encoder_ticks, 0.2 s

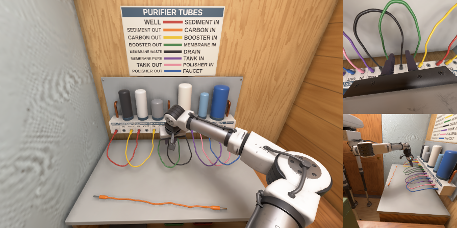R joints 55 101 -86 105 84 -71 41, 826 4 165, 44 9 -89, -20 98 0, 30. Torso joints 659. Base. Head 0 28. Camera 261 0 619, 88 0 -47, 0 -100 0
2675,3194,1071,3241,3004,1243,2519,30,659,0,0,2048,2047,2367

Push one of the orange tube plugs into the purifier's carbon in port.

2675,3172,1078,3324,3010,1278,2439,30,659,0,0,2048,2049,2368
